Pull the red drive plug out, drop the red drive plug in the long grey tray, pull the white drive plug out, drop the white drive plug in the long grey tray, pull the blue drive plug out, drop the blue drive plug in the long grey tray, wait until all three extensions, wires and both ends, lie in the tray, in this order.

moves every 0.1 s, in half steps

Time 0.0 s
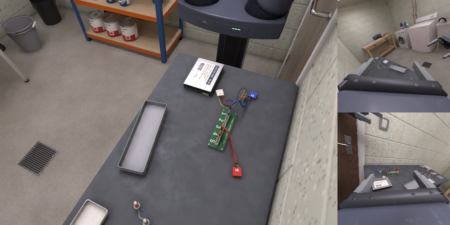C554 R487599438556514418425466443110e477524520 L553562405411517457467543584110e620522502

R502500500500500500495 L502500500
R506504490504494500500
R514514474508484500485
R521526454514470500500
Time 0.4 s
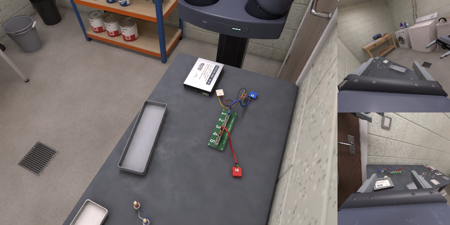C554 R489601435562517424430468436095e475525518 L553562405411518457467543584110e620522501

R529536436522458500489
R533540425524456502500
R535542417522462506491
R533540415520468510500 L502498502
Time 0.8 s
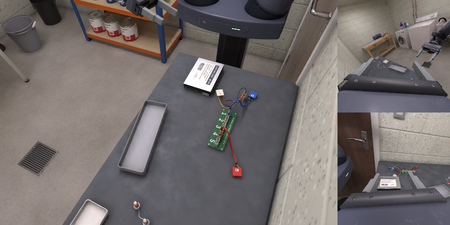C554 R495610418581529450454480414077e465533499 L553562405412518457467543584110e620522501

R533538413520472512491
R533536413518478512500
R535538409516484514492
R533534409514492514500
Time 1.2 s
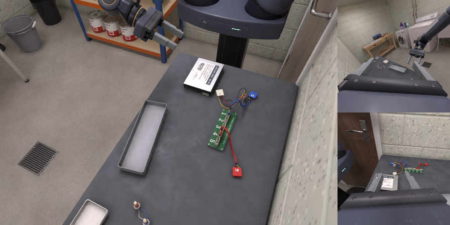C554 R502618398585542468470489405060e465542479 L553562405412518457467543584110e620522502

R534534407512494514492
R533532409510498514500
R534532405510502514492
R532530405508508514500
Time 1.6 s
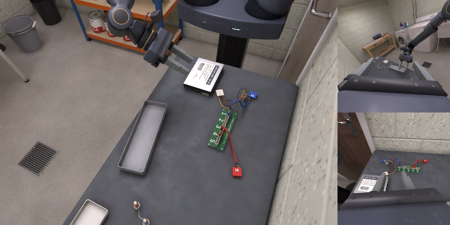C554 R509626378581553474472495404044e472552461 L553562405412518457467543584110e620522502

R532530405508510512492
R532530405508514512500
R532532403508518510495
R531536411508520508500
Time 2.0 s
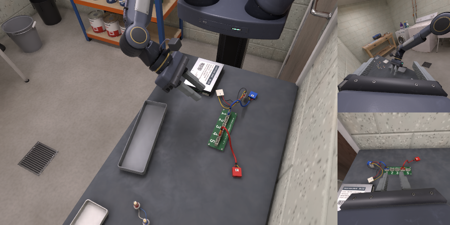C554 R516633357573561470463499407031e483563447 L553562405412518457467543584110e620522502

R529544422506518508500
R525544446502512506500
R516538476500506502500
R506526494
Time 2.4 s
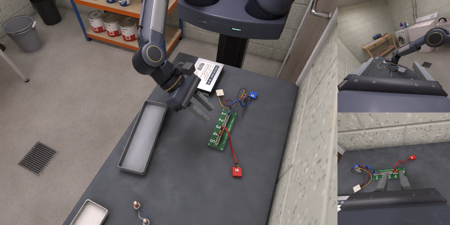C554 R521642347569564467457500410031e490574439 L553562405411518457467543584110e620522502

R502514500
hold
hold
R498498502
hold
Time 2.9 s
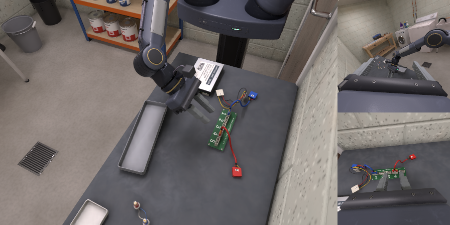C554 R521643347569564466456500410031e490575439 L553562405411518457467543584110e620522502

hold
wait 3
R500496504
hold
hold
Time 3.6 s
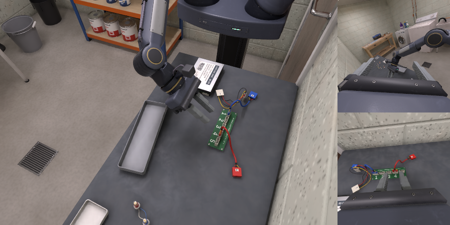C554 R521643347569564466456500410031e490575439 L553562405411518457467543584110e620522502

hold
R506516500
R514534496
R520548492
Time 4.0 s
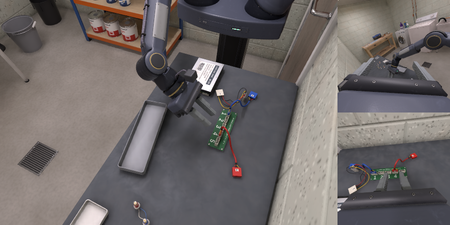C554 R523648346569564467456500410031e491578438 L553562405411518457467543584110e620522502

R522550490
R520540492
R518528494
R514518496
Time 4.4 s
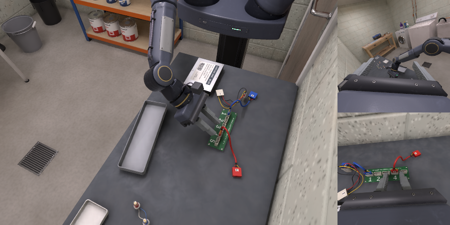C554 R527656344569564467456500410031e493586435 L553562405411518457467543584110e620522502

R512514498
R508508498
hold
R502500502
hold
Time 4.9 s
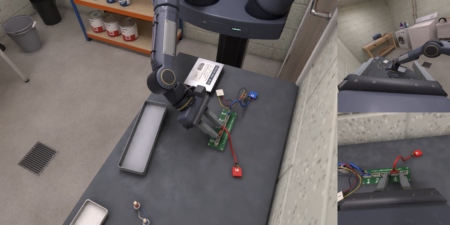C554 R529658343569564466456500410031e495588435 L553562405411518457467543584110e620522502

hold
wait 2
R500500500
R500502498500500500469
hold
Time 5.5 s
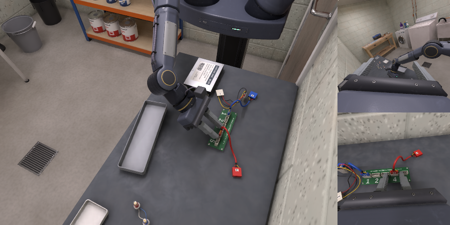C554 R529658343569564467456500410030e495589434 L553562405411518457467543584110e620522502

hold
hold
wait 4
R506496502
R512494500
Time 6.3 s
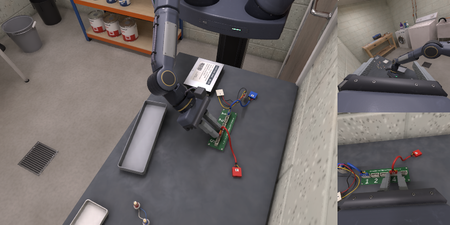C554 R528658343569564466456500410019e495590434 L553562405411518457467543584110e620522502

R512488500
R512482500
R510474500
R510466500 L502498504
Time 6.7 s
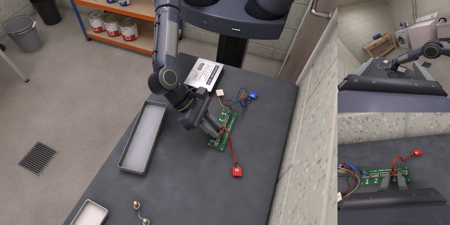C554 R529658343567566467456500410019e496589434 L553562405411518457467543584110e620522502

R510456500
R510446500
R510432500
R510418500
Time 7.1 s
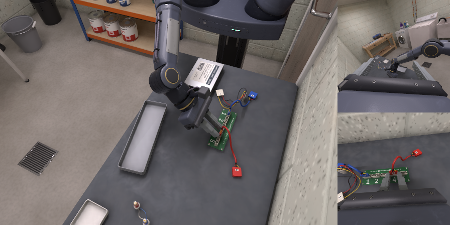C554 R529656343566568468456501410020e497586435 L553562405411518457467543584110e620523503

R508408500
R494448506
R492452502 L498502496
R492456504
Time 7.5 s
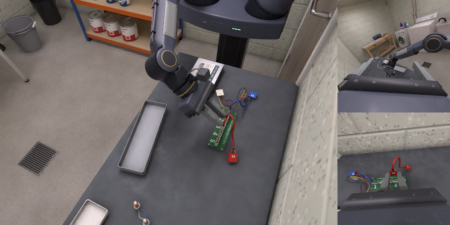C554 R529641343569564466456500410019e496578436 L553562405411518457467543584110e620522502

R494470506
R498486504
R500496502
hold
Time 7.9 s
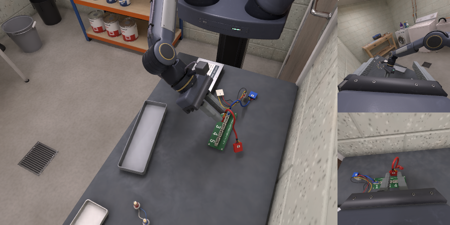C554 R529637343569564467456500410019e495576437 L553562405411518457467543584110e620522502

hold
hold
hold
R494478502500502504500
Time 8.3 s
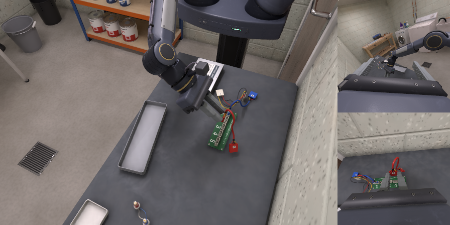C554 R529637343569564467456500410019e495576437 L553562405411518457467543584110e620522502

R488454502500504510500
R484428504500508516500
R476414506500510522500
R454414509500514530500
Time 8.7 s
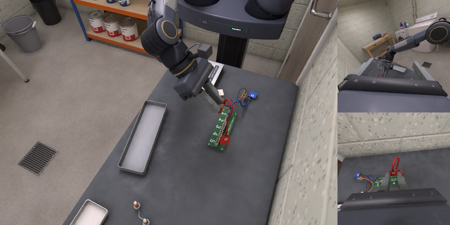C554 R525624343560571463452495413019e498564441 L553562405411517457467543584110e620522502

R430434515503516536500
R408460518503518540500e524446528
R396486520503520542500e522458524
R390498522501520542500e518466520
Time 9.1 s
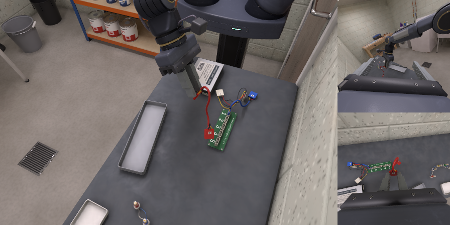C554 R507615346533585459444482419019e502552447 L553562405411517457467543584110e620522502

R386502522501520542500
R388502522503520542500
R388502524503520542500
R392500524501518542500
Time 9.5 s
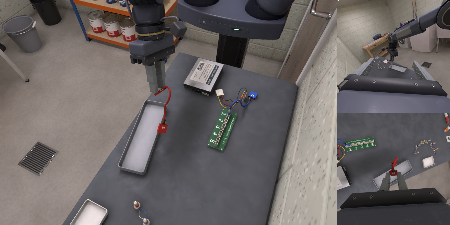C554 R483615351500591458440466427019e506548450 L553562405411518457467543584110e620522502

R400498522501518538500
R420500517500514530500
R446500513500510522500
R472500508500506512500
